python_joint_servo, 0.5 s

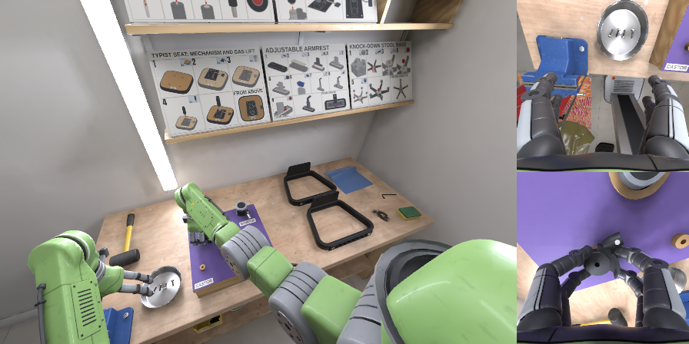R joints -21 40 23 27 145 109 9, 628 7 120, 0 0 -100, -92 40 0, 29, tips 20 -22 145, 18 23 145, -18 24 145, -18 -26 146. L joints 9 -31 91 56 114 155 -165, 445 254 226, 0 0 -100, 0 -100 0, 126, tips 18 74 147, 18 -74 147, -18 -74 147, -18 74 147. Torso joints 792. Base. Camera 113 -33 850, 71 -31 -63, -40 -92 0
right.servo_j([-0.358, 0.706, 0.403, 0.466, 2.526, 1.908, 0.157])
right.gripper.move(0.029)
right.move_thumb(0.020, -0.022, 0.145)
right.move_index(0.018, 0.023, 0.145)
right.move_middle(-0.018, 0.024, 0.145)
right.move_ring(-0.018, -0.026, 0.146)
left.servo_j([0.152, -0.546, 1.582, 0.980, 1.989, 2.705, -2.876])
left.gripper.move(0.126)
left.move_thumb(0.018, 0.074, 0.147)
left.move_index(0.018, -0.074, 0.147)
left.move_middle(-0.018, -0.074, 0.147)
left.move_ring(-0.018, 0.074, 0.147)
torso.move(0.792)
base.move(0.000, 0.000, 0.000)

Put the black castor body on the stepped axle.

right.servo_j([-0.336, 0.477, 0.719, 0.559, 2.380, 2.172, -0.002])
right.gripper.move(0.017)
right.move_thumb(0.019, -0.018, 0.143)
right.move_index(0.018, 0.011, 0.142)
right.move_middle(-0.018, 0.010, 0.142)
right.move_ring(-0.018, -0.011, 0.142)
left.servo_j([0.152, -0.550, 1.584, 0.982, 1.988, 2.706, -2.876])
